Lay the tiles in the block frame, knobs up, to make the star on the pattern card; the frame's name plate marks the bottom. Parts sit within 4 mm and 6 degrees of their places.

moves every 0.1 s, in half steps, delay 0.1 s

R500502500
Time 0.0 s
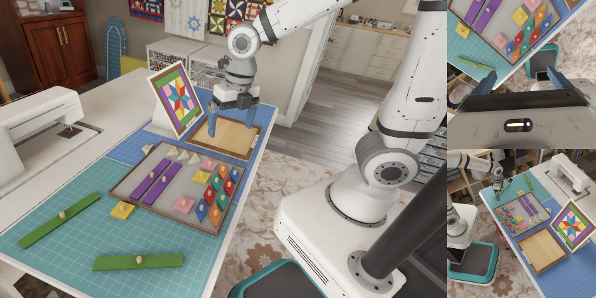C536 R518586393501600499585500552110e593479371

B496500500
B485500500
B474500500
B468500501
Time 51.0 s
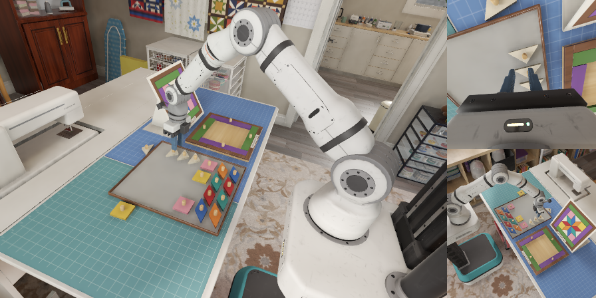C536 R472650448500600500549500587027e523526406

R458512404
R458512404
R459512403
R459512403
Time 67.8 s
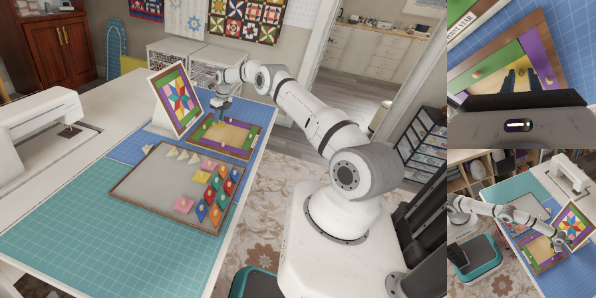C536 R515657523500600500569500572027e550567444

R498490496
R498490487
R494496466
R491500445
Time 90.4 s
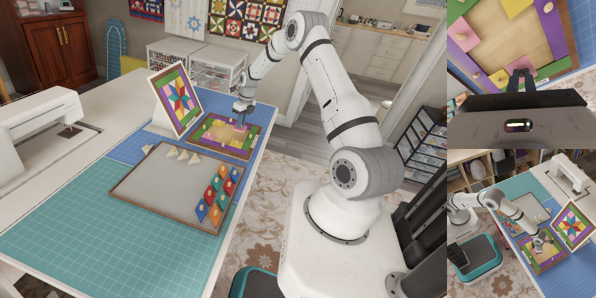C536 R541647502500600499570501572011e563528435

R522528539
R514534527
R508536515
R505538507
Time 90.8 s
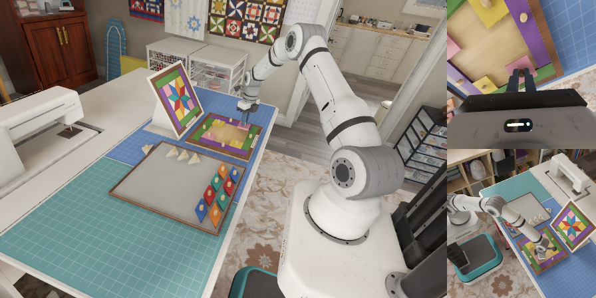C536 R546651511500600500570500572011e566536440

R502532501
R500526500
hold
hold
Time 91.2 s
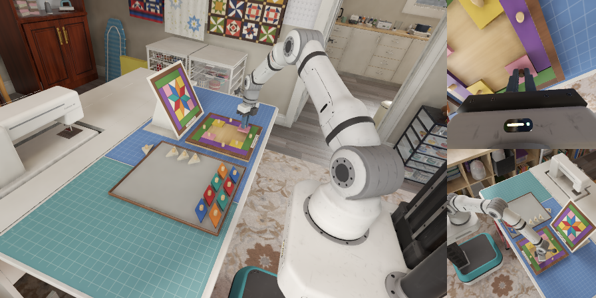C536 R547655512500600500570500572011e566539442

hold
R500512500
R500514500
R500516500
R500520500
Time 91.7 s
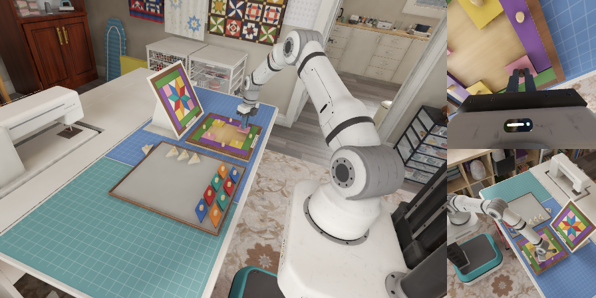C536 R547656512500600500570500572011e566539442

R502520501
R506520502
R506520502
hold
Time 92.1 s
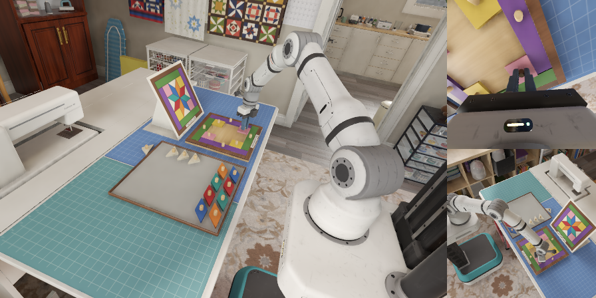C536 R547657512500600500570500572011e566541442

R502516501
hold
hold
R500502500
hold
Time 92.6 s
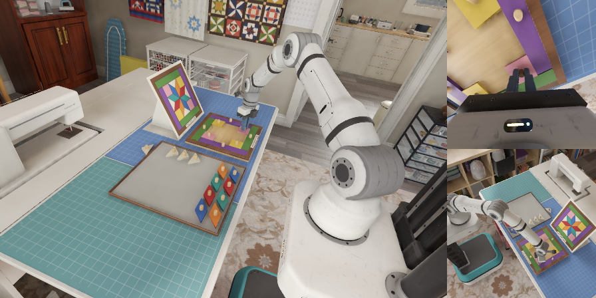C536 R547658512500600500570500572011e566541443

hold
hold
hold
R500512500500500500516
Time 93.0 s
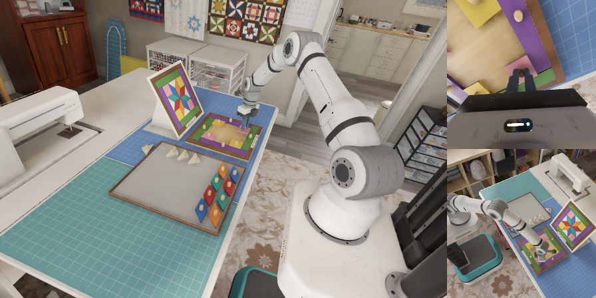C536 R547657512500600500570500572011e566540442

hold
hold
hold
hold
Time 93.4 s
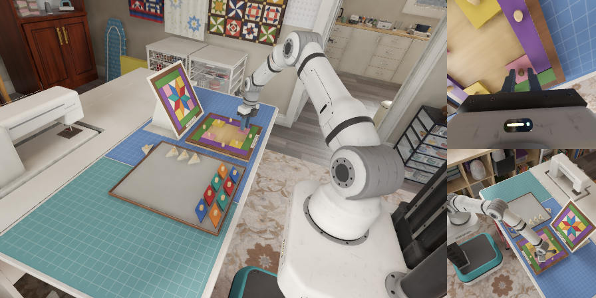C536 R547657512500600500570500572028e566540442

hold
R500510500
R502504501
R502496501
R498492496
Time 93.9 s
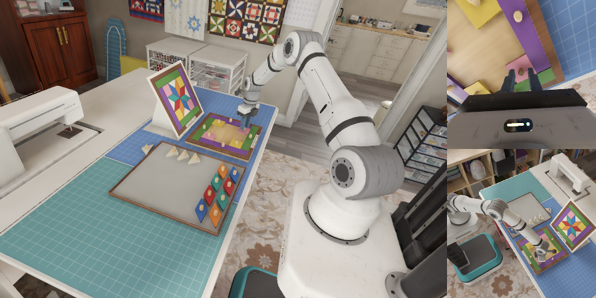C536 R547656512500600500570500572027e566540442

R492492488
R479496475500498500500
R466500460500496500500
R448504440498494499500
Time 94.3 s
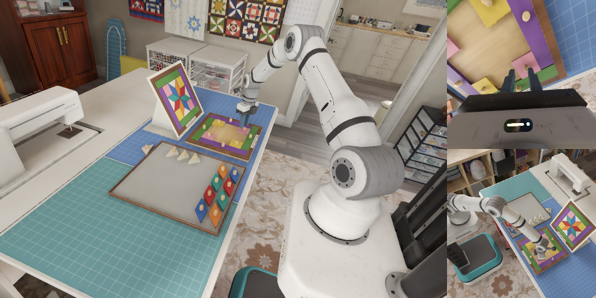C536 R544652509500600500569500572027e565536440

R436504427498492499500
R431506420500490500500
R431508418500490500500
R431510418500492500500
